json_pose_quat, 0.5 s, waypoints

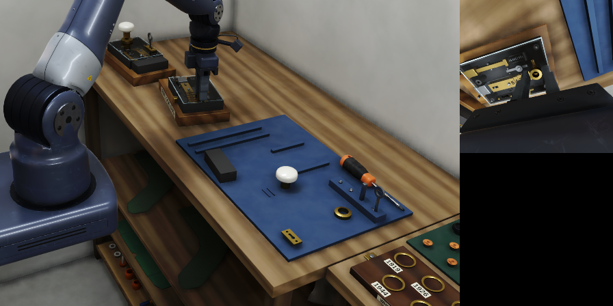R 512 236 73, -1 0 -100, -19 -98 1, 27. Base. Camera -147 -972 755, 45 72 -53, 87 -50 7
{"arm": {"position": [0.512, 0.236, 0.073], "rotation": [0.003, 0.995, -0.097, -0.005], "gripper": 0.027}, "base": [0.000, 0.000, 0.000]}

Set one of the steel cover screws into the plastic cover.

{"arm": {"position": [0.526, 0.194, 0.092], "rotation": [0.003, 0.997, -0.074, -0.002], "gripper": 0.020}}
